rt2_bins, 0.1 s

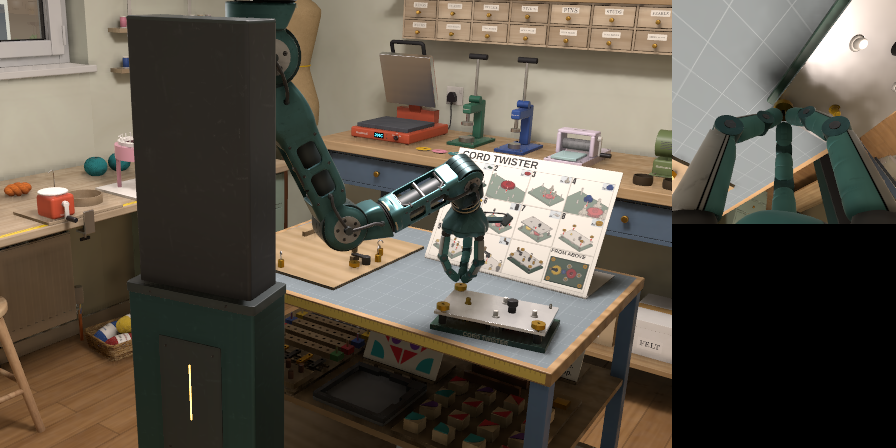R 411 -290 78, -2 0 -100, -100 -4 1, 5, tips 0 -11 152, 10 6 153, -9 5 153. Base. Camera -1104 -643 651, 88 37 -29, 40 -92 2

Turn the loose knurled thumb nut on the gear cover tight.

0 128 127 123 127 128 174 245 128 128 128 128 128 128 128 128 128 128 128 128
